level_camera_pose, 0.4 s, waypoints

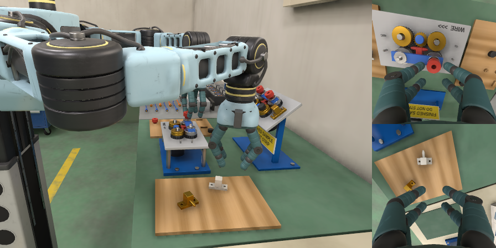R 113 256 493, 1 100 1, 98 0 -20, 31, tips 19 -23 131, 19 24 131, -19 23 131, -19 -23 131. L 30 249 808, 0 100 0, -28 0 96, 34, tips 18 25 131, 19 -25 131, -19 -24 131, -19 25 131. Base. Camera 392, 1 34 94, 100 -3 0
R528564373501600501598500480031t500500500i500500500m500500500r500500500 L508562452500600500472500596034t500500500i500500500m500500500r500500500 B500500500

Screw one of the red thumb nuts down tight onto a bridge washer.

R528564373501600501598500480030t500499500i500500501 L504562455500600500403500523034t500499500r500499500
